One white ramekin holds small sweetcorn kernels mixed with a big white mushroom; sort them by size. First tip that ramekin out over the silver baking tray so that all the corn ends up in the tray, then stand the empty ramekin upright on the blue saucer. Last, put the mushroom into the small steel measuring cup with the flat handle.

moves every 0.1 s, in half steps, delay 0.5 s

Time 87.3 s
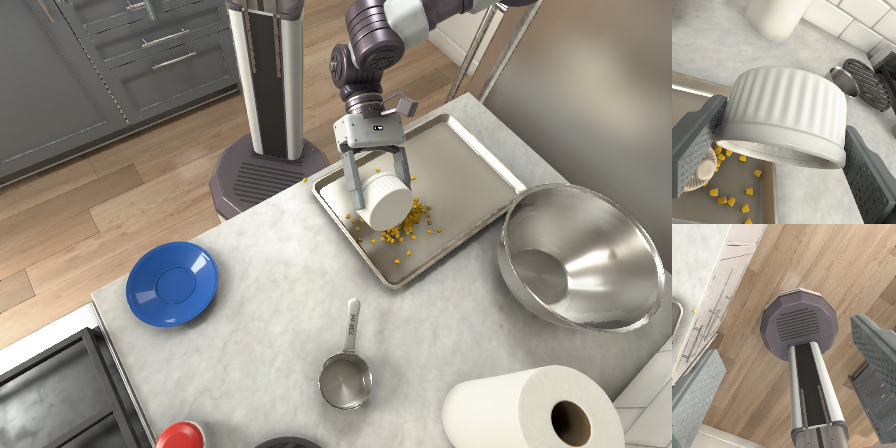C562 R435576362500600500401500517104e390502403 L529630326523542412412471463088e569563389

L400502468513474572500
L404504470512472570500
L404506470512468568500
L401508471515468567500
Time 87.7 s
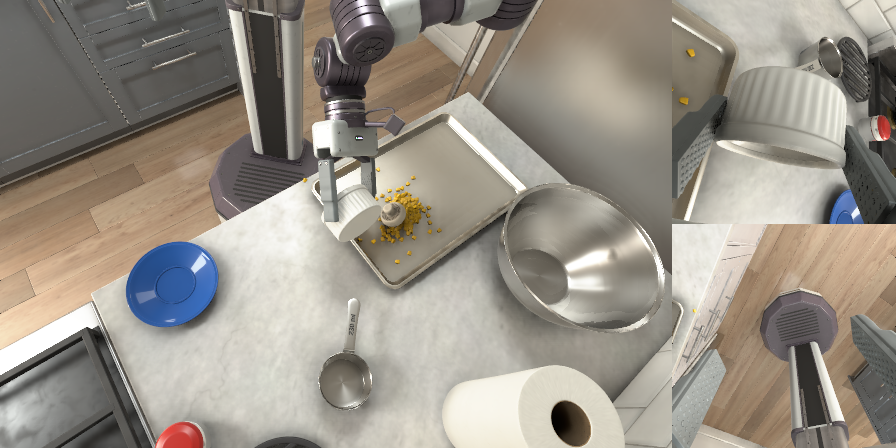C562 R435576362500600500401500516104e390502403 L513630319510559420435443450088e565570387

L399512470517466568500
L398514472518466566500
L397516474520466565500
L397520476525470565500
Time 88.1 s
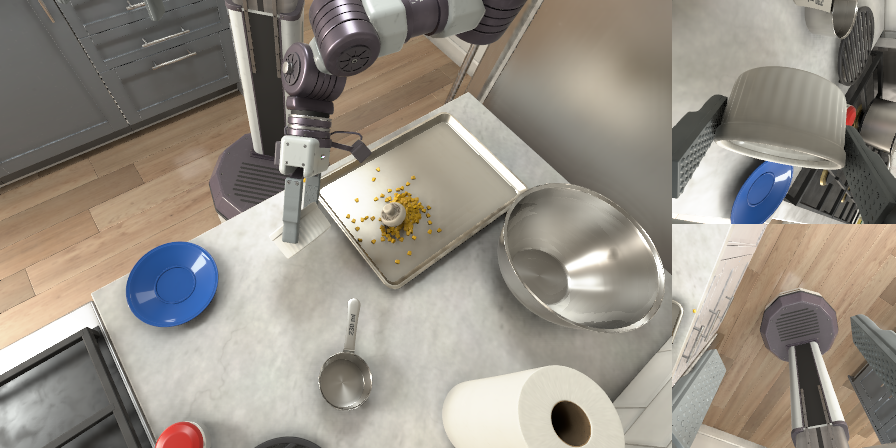C562 R436576362500600500401500516104e390502403 L493632312493568427480427435088e558573382

L395522475529472565500
L392526476534474564500
L390530479536480564500
L412526485532486550500
